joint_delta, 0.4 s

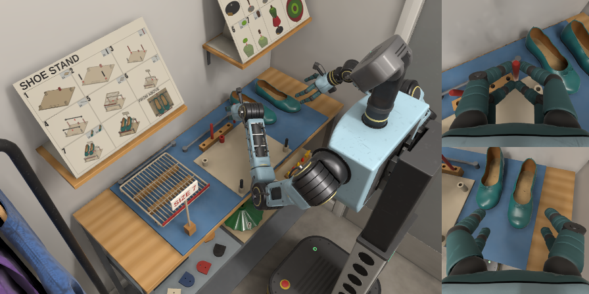R joints -22 38 20 134 -133 69 -90, 452 -321 143, 68 18 -71, 26 -97 0, 93, tips 19 -55 131, 19 54 131, -19 54 131, -19 -54 131. L joints 29 -1 -36 92 6 -67 102, 596 -42 132, 67 -35 -65, -46 -89 -1, 7, tips 19 12 130, 19 -11 131, -19 -6 130, -19 5 130. Torso joints 732. Base. Camera -184 836 1253, 46 -47 -75, -73 -68 -2

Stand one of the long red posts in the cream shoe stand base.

R501500499500500500500501t500500500i500500500m500500500r500500500 L469494464560524479469493t500492497i500514494m500510495r500490495
